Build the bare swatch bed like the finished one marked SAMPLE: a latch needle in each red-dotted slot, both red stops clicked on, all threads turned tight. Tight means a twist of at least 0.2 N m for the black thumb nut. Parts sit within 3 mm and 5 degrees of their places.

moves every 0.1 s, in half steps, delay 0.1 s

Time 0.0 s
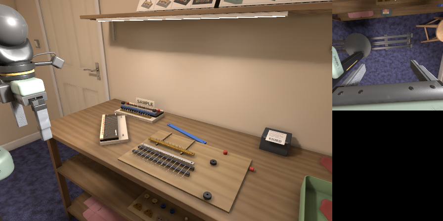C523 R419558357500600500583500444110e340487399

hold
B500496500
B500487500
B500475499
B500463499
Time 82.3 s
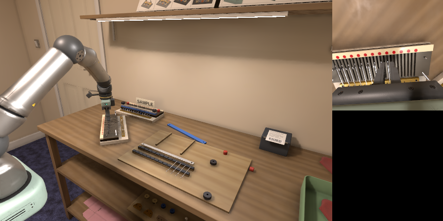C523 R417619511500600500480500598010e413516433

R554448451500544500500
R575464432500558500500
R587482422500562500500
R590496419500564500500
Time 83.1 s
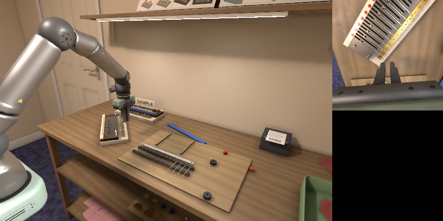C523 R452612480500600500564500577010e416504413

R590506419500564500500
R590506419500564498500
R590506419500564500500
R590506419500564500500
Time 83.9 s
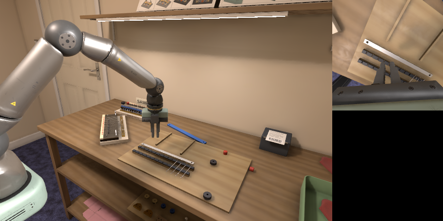C523 R492614444499600500599501488010e427508403

R581514425500558498500
R571522434498552498500
R556534447498542500500
R543542463500532500500
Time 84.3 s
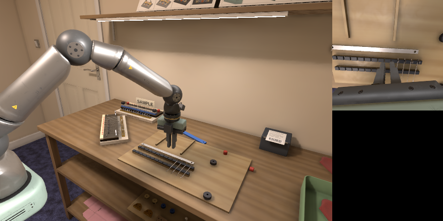C523 R508619430500600500587500451010e435515401

R526546478500518500500
R510542490
R502532498500500498500
R500522500
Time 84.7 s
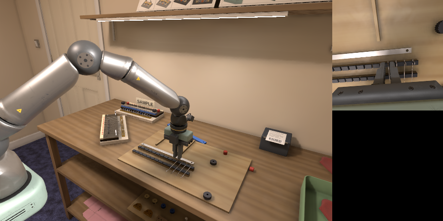C523 R511628427500600500583500444010e440521401

R500510500
hold
hold
R500500500500500500489
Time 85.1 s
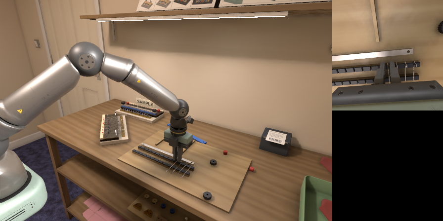C523 R511629427500600500583500444010e440521401

hold
hold
hold
hold
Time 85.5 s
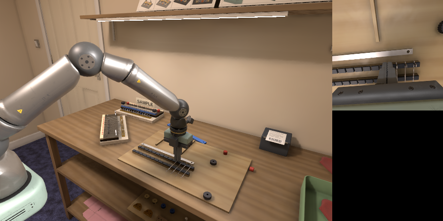C523 R511630427500600500583500444001e440521401

hold
R500486500
R497468504500496500500
R485448514500486500500
R468440529500472500500
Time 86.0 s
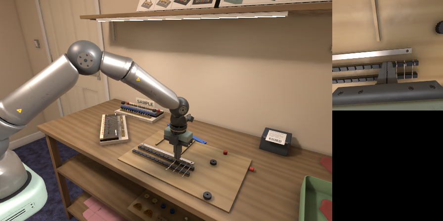C523 R511625428500600500584500446001e438518401

R446444551500454500500
R426460570500442502500
R414476582500436502500
R409486585500436500500
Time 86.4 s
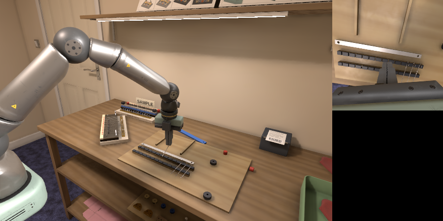C523 R497614440500600500598500480001e428509402

R409492585500436500500
R409494585500436500500
R409494585500436500500
R409494585500436500500
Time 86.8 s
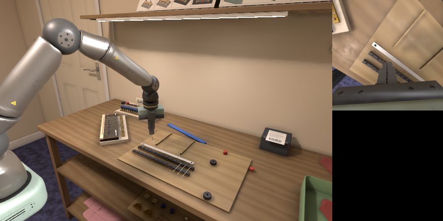C523 R477612459500600500596500529001e421505407

R411494586500436502500
R409494585500436502500
R410496583500438500500
R409496585502438500500
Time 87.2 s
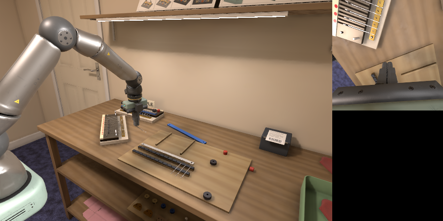C523 R457611477500600500570500571001e416504413

R411494586502436500500
R411494586500436500500
R410494583500438500500
R412496584500438500500
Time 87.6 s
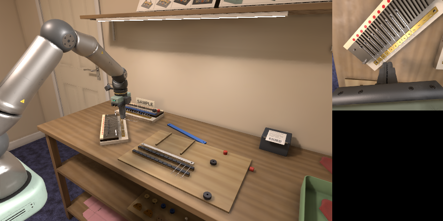C523 R437610496500600500529500596001e413507422

R419498575500444500500
R429502566502450500500
R441506554502458500500
R456510543500468500500
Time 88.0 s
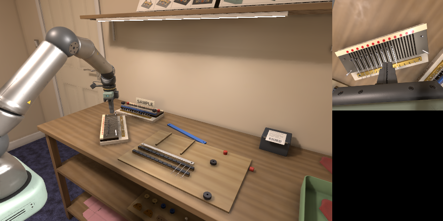C523 R420610511500600500488500599001e411513431

R473514528500482500500
R485514514
R495508505
R498504502500500500500
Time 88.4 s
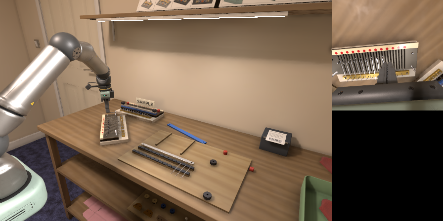C523 R414612517500600500476500597001e410516435

hold
hold
R502518498
R500538498
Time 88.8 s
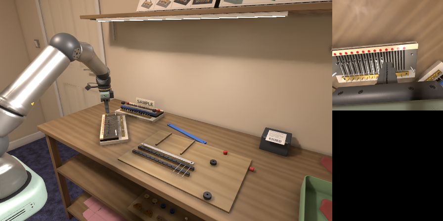C523 R414614517500600500476500597001e410516435

R500552500
R500552502
R500540500
R500522500500498500500
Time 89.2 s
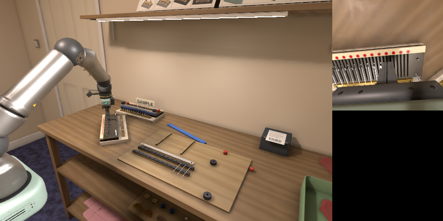C523 R414624517500600500476500597001e412521438

R500510500
hold
hold
R500502500500500500510
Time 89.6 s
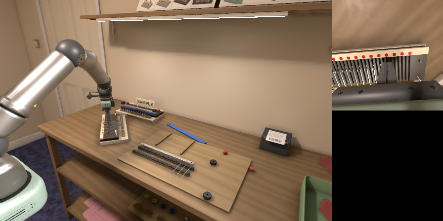C523 R414626516500600500476500597001e412521439

hold
hold
hold
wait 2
R500484500
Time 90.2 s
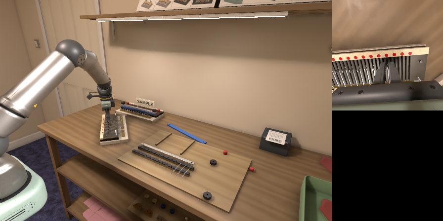C523 R414626516500600500476500597010e412521439

R502466498500502500500
R517446485500516500500
R534438468500530500500
R559446444500546500500
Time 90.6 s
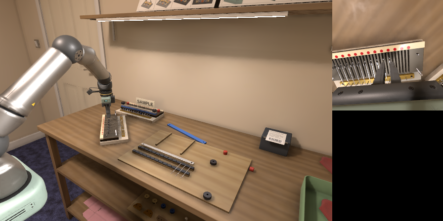C523 R418615513500600500487500599010e411515433

R580466427500558502500
R590486417500562502500
R593498413500564500500
R593504413498564500500
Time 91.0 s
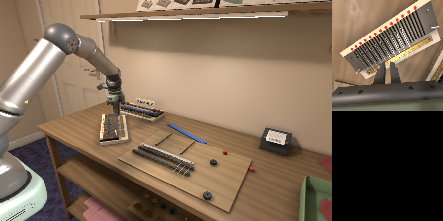C523 R437611496500600500533500594010e414507421

R593506413498562500500
R593504413500562500500
R593504413500562500500
R595506414500564500500
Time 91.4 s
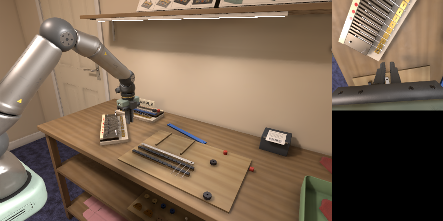C523 R458612477500600500573500569010e417505412

R593506413500564500500
R593504413498562500500
R593506415498562500500
R593506415500562500500
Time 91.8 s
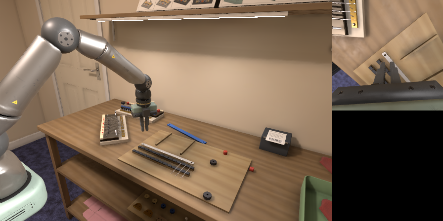C523 R479613458500600500596500526010e423506407

R593506413500562500500
R593506413500562500500
R593508415500562498500
R586512418500558500500
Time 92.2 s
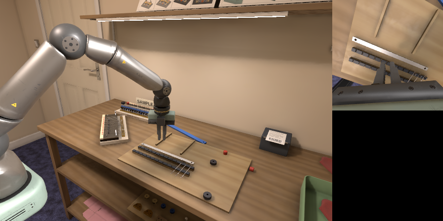C523 R499615439500600500598500479010e431511402

R578520427500554500500
R566532441498546498500
R549540454498534500500
R529546473500520500500
